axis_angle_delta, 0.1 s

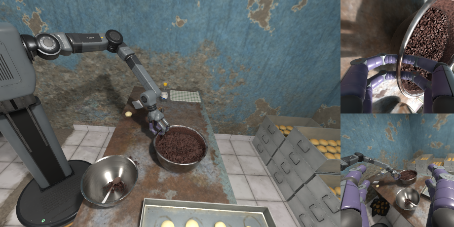R 616 -75 585, -1 100 -7, 98 -1 -22, 151, tips 22 -87 176, 22 87 176, -22 87 176, -22 -87 176. L 538 623 107, 47 7 -88, 87 13 48, 1, tips 21 15 154, 22 -5 151, -22 -7 153, -22 15 154. Camera 1092 71 827, -55 61 -57, 70 71 8

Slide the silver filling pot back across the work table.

right position: 0.0 0.0 0.0; rotation: 0.40 0.13 0.91 0.1
left position: 4.1 0.4 0.1; rotation: 0.11 -0.98 0.14 1.4; gripper: 0.0; thumb: 0.1 -1.4 -0.9; index: 0.0 2.0 -1.2; middle: 0.0 2.4 -1.5; ring: 0.0 -2.1 -1.4
